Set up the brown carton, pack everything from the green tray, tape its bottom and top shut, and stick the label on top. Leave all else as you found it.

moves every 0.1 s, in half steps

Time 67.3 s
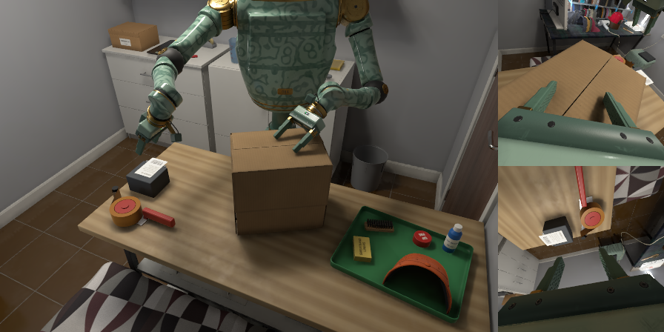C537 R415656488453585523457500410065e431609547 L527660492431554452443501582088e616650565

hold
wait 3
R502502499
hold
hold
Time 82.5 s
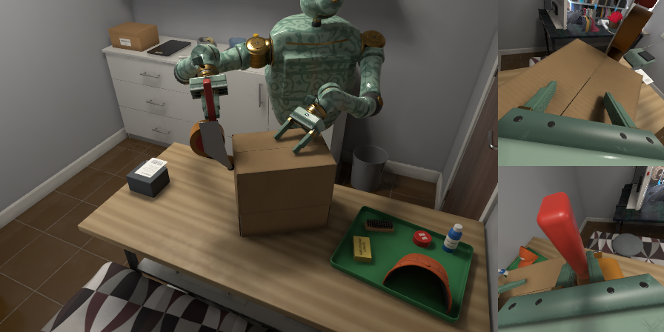C537 R470629484511553416401505490022e435635587 L527661492430553453444500583088e613661563

R506486501
R506474501
R506464501
R507458499
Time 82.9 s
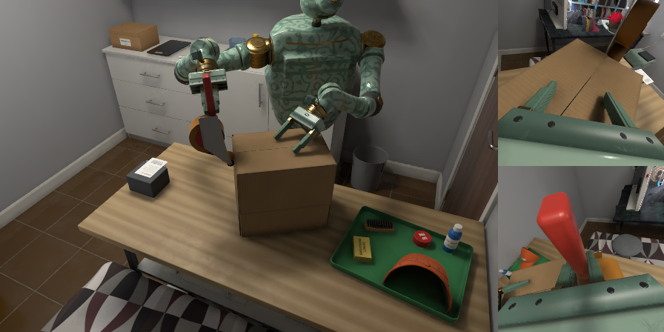C537 R470624484512553416401505490022e436634585 L527661492430553453444500583088e613661563

R507454499
R507452499
R507452499
R510456500
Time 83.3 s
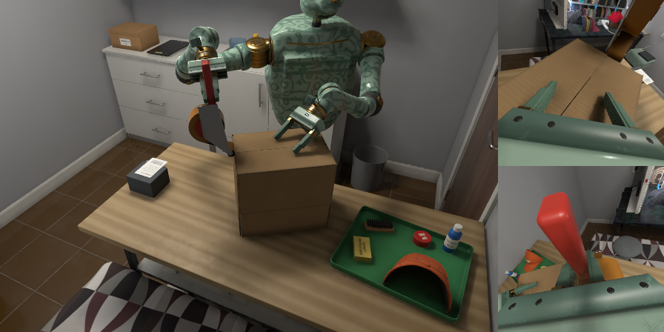C537 R471615484513553416401507490022e438632581 L527661492430553453444500583088e613661563

R514466501501498494500
R520476502500500503500
R524488501498500504500
R525500502498500504500
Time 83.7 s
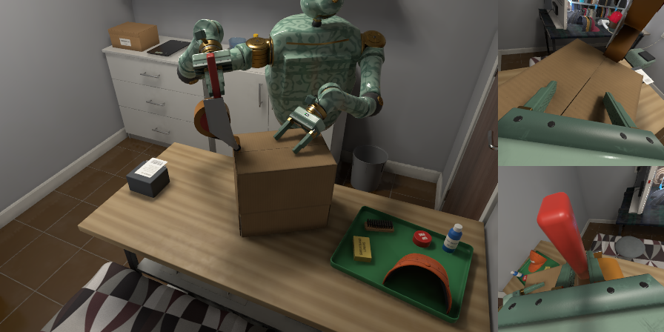C537 R475611484513553416401507489022e441630577 L527661492430553452444500583088e613661563

R521508503
R518512503500500503500
R518512500499500506500
R516508500
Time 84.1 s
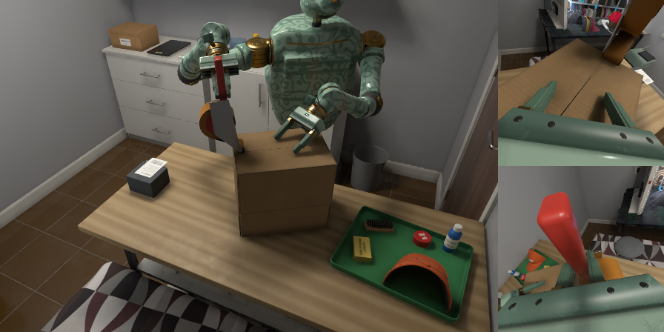C537 R479614485511553416401504490022e441631576 L527661492430553453444500583088e613661563

R511504501
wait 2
L500516497
R497502497
R493496495501498502500
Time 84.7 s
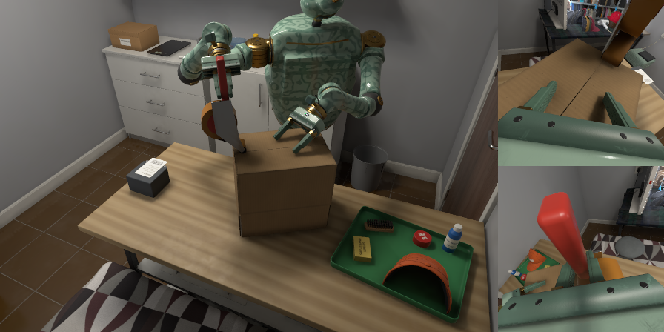C537 R480614485511553416401505490022e441631576 L527661492430553453444500583088e613661563

R488488492500496500500
R488482492499496498500
R488480495
R488480495500498497500
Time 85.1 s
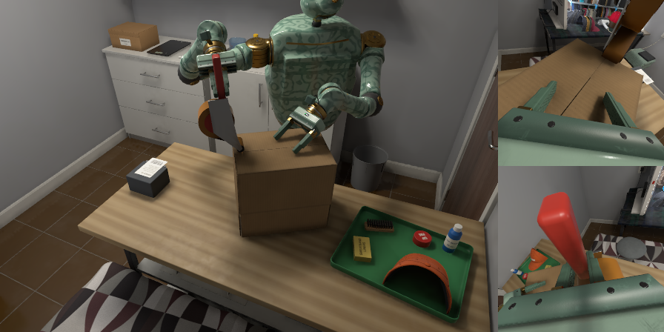C537 R478611484514553416401505487022e442630575 L527661492430553452444500583088e613661563

R486482493500496497500
R492488494
hold
hold
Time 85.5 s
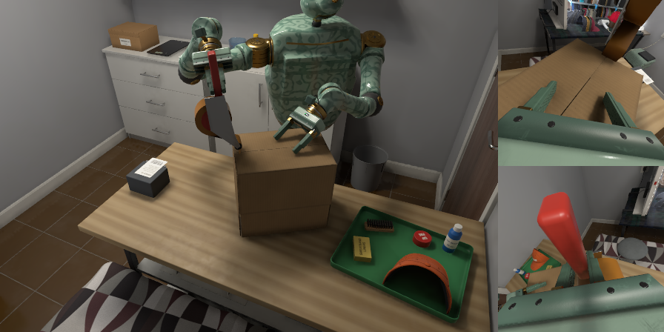C537 R476609483516553417401507485022e442629575 L527661492430553452444500583088e613661563

hold
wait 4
R482504494 L500518497
R467508488500500497500
R463514489 L500520497
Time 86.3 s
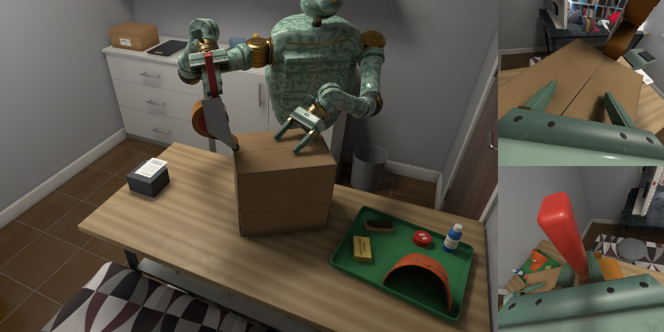C537 R473610482517553417401508485022e441630576 L527661492430553453444500583088e613661563

R470518491 L500522497
R478524492500502500500
R485532494
R492538496
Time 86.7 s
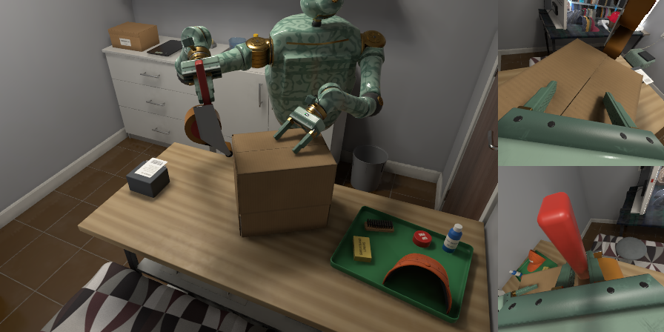C537 R467615480516553417401509486022e440632579 L527661492430553453444500583088e613661563

R497540500
R503542500
R504540499
R507534499
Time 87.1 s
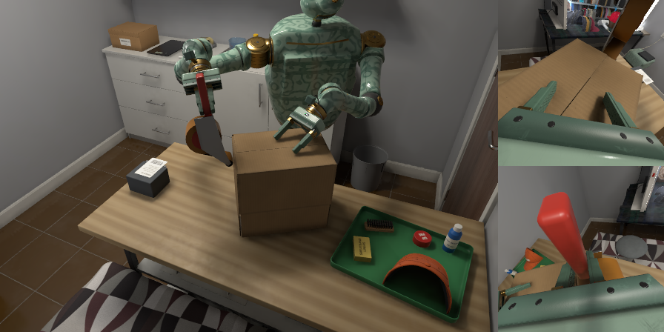C537 R468625480517553417401509486022e437635583 L527661492430553453444500583088e613661563

R510526502
R514514501
R517504502
R520498502
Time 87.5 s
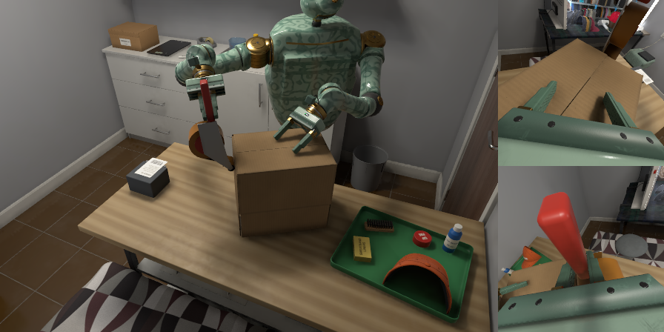C537 R470628481515553416401507486022e437636584 L527661492430553453444500583088e613661563

R521498501
hold
hold
hold
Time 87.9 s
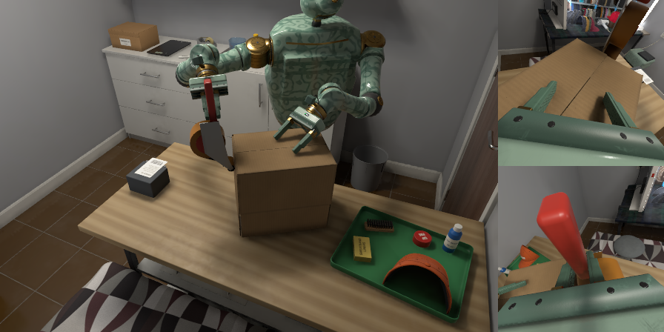C537 R471628481513553416401504487022e437636583 L527661492430553453444500583088e613662563

R510492500
R511486501
R510478500
R510474500
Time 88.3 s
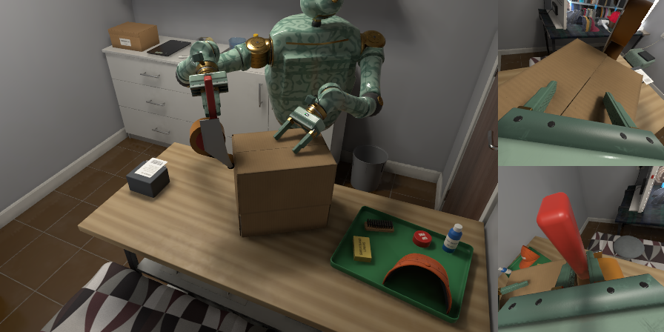C537 R471625481513553416401504487022e438635582 L527661492430553453444500583088e613662563

R510474500
R510474500
R509476498
R509480498
